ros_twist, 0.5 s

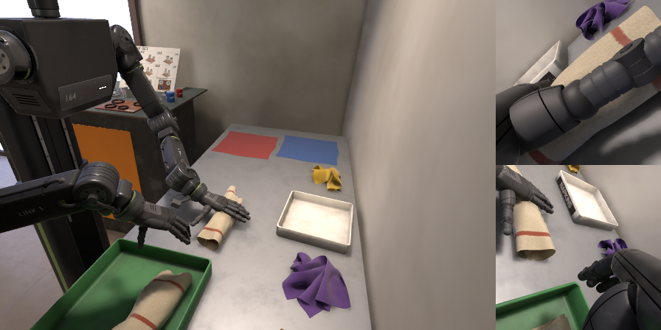R 457 -232 927, 1 0 -100, 82 58 1, 81, tips 12 -11 103, 18 88 105, 3 90 105, -10 91 102, -23 87 86. L 514 4 792, 27 0 -96, -96 -1 -27, 81, tips 102 -1 26, 23 -121 81, 4 -129 85, -14 -122 81, -32 -103 71. Base. Camera 755 -643 1383, -22 85 -48, 97 26 3

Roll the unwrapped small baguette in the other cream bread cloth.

right_twist: {linear: {x: 0.000, y: 0.000, z: 0.000}, angular: {x: 0.00, y: 0.00, z: 0.00}}
right_gripper: {position: 0.081}
right_thumb: {thumb_x: 0.000, thumb_y: 0.000, thumb_z: 0.000}
right_index: {index_x: 0.000, index_y: 0.000, index_z: 0.000}
right_middle: {middle_x: 0.000, middle_y: 0.000, middle_z: 0.000}
right_ring: {ring_x: 0.000, ring_y: 0.000, ring_z: 0.000}
right_little: {little_x: 0.000, little_y: 0.000, little_z: 0.000}
left_twist: {linear: {x: 0.022, y: 0.000, z: -0.002}, angular: {x: 0.00, y: 0.00, z: 0.00}}
left_gripper: {position: 0.081}
left_thumb: {thumb_x: 0.000, thumb_y: 0.000, thumb_z: 0.000}
left_index: {index_x: 0.000, index_y: 0.000, index_z: 0.000}
left_middle: {middle_x: 0.000, middle_y: 0.000, middle_z: 0.000}
left_ring: {ring_x: 0.000, ring_y: 0.002, ring_z: 0.002}
left_little: {little_x: 0.000, little_y: 0.000, little_z: 0.000}
cmd_vel: {linear: {x: 0.000, y: 0.000}, angular: {z: 0.000}}
